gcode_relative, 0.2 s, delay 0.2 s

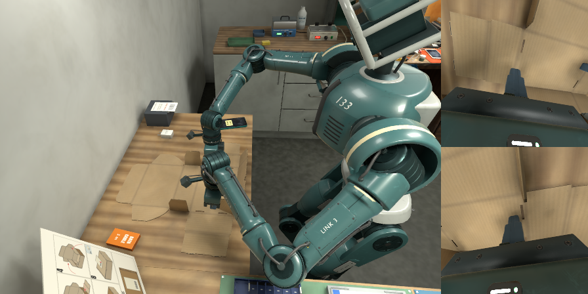R 485 -102 15, 2 14 -99, 0 -99 -14, 0. L 457 117 65, 10 -10 -99, -5 -99 10, 0. Base. Camera 357 690 798, 9 -76 -65, -100 -9 -4

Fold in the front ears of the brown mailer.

T2 G91 G1 X1.1 Y-34.8 Z-13.6 A0.1 B0.3 C0.0 S0.0
